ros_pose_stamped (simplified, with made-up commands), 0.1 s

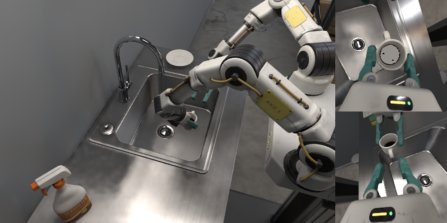R 420 -129 136, 14 89 -43, 99 -16 0, 32. L 438 -22 114, -33 -50 -80, -83 55 0, 62. Camera 309 633 903, 21 -63 -75, -95 -31 0
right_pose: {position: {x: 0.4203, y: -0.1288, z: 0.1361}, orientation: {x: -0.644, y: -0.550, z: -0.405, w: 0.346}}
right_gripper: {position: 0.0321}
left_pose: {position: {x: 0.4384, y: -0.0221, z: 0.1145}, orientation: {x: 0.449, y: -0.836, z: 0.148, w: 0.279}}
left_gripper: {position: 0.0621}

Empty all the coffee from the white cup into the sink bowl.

right_pose: {position: {x: 0.4208, y: -0.1248, z: 0.1341}, orientation: {x: -0.643, y: -0.550, z: -0.405, w: 0.346}}
left_pose: {position: {x: 0.4385, y: -0.0221, z: 0.1148}, orientation: {x: 0.449, y: -0.836, z: 0.148, w: 0.279}}
left_gripper: {position: 0.0524}
